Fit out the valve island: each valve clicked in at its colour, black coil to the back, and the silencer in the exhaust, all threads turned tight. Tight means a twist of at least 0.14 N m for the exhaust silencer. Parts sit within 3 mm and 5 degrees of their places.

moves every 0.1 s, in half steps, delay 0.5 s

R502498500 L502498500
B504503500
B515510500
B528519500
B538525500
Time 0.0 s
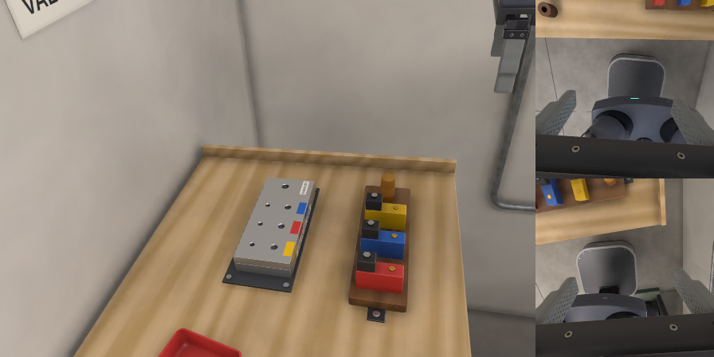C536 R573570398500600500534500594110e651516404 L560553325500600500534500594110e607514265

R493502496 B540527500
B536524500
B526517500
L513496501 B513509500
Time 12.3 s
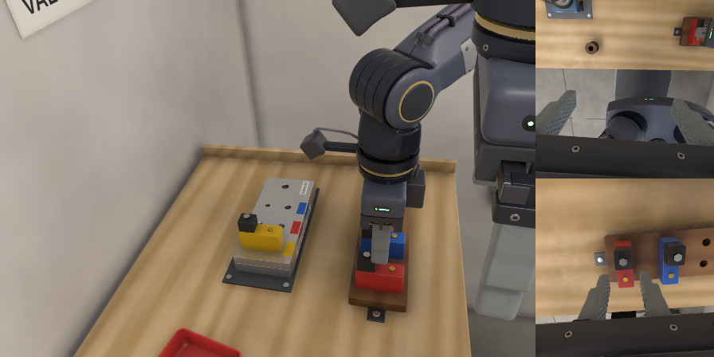C536 R525610357500600500527500596034e592523388 L529553304500600500534500594110e584514251

R502556500
R502550500
R502536501
R504520501
R502506500
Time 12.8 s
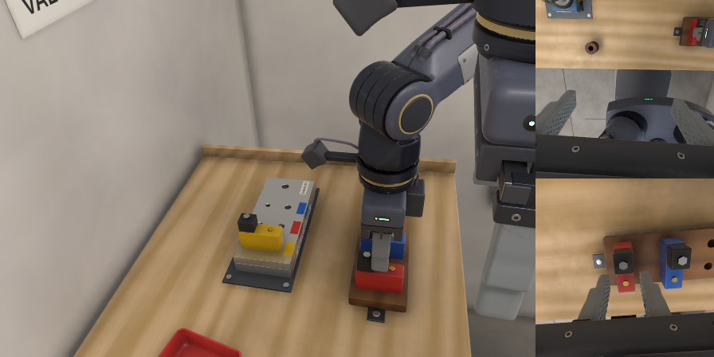C536 R525615357500600500527500596034e590524388 L529553304500600500534500594110e584514251

hold
R502498500
hold
R502498500500500500466
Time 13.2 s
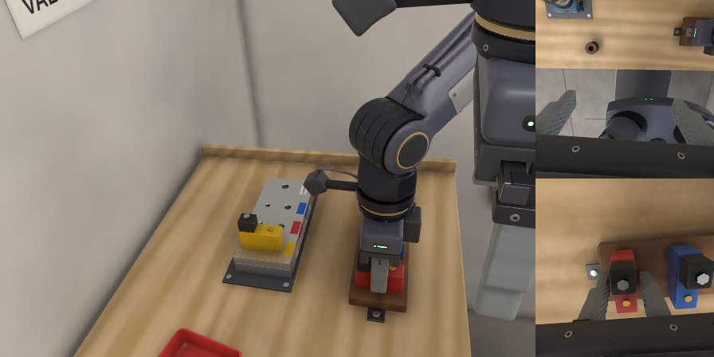C536 R525625357500600500527500596034e586526388 L529553304500600500534500594110e584514251

hold
hold
hold
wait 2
R502490501
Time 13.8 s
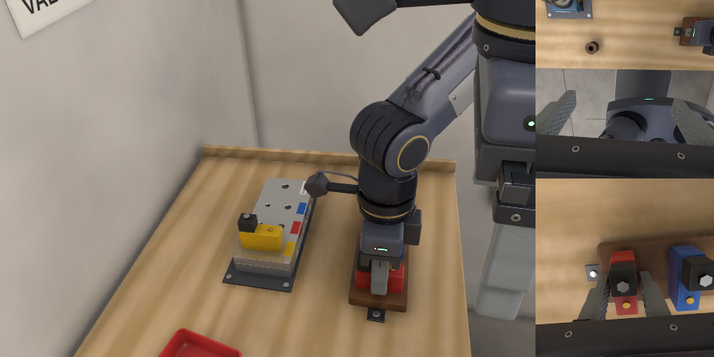C536 R525625357500600500527500596033e586527388 L529553304500600500534500594110e584514251

R502472501
R499452502
R493438506e515494511
R479432517e509498512
R461436536
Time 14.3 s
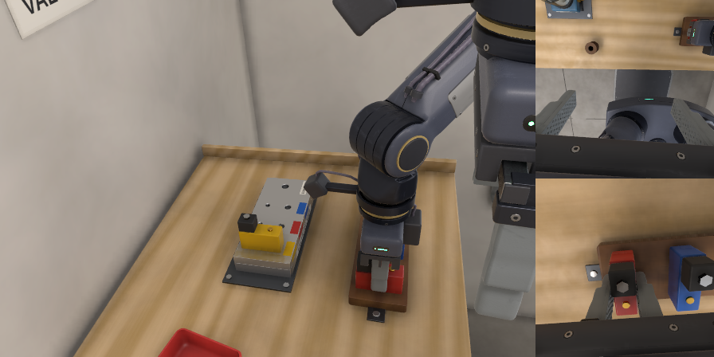C536 R525624357500600500527500596023e586526388 L529553304500600500534500594110e584514251

R447450545
R438468552
R433482557500500500500
R433494557
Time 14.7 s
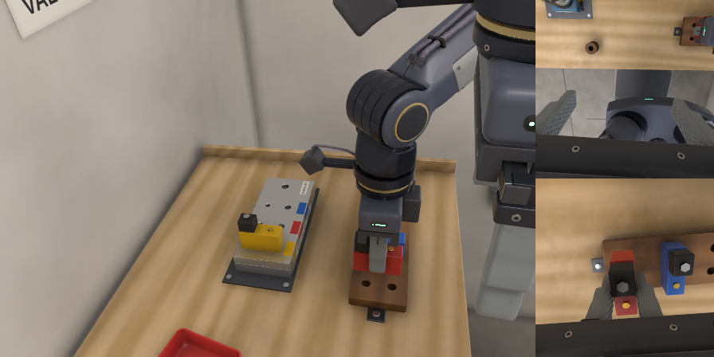C536 R524614358500600500527500596023e589525389 L529553304500600500534500594110e584514251

R432502559
R431508557
R438514552
R447520545
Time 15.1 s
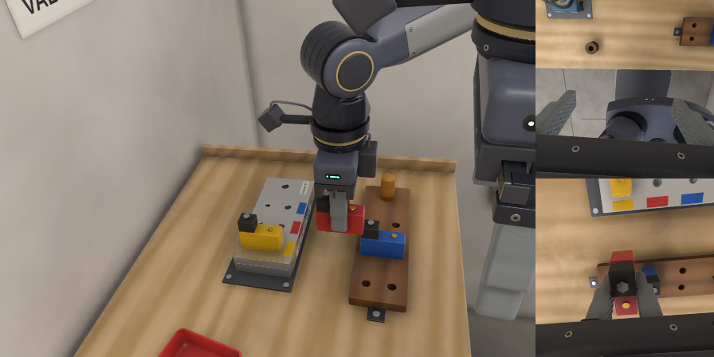C536 R509604370500600499527500596023e583529391 L529553304500600500534500594110e584514251

R464524531
R480528519
R490522509
R497514503
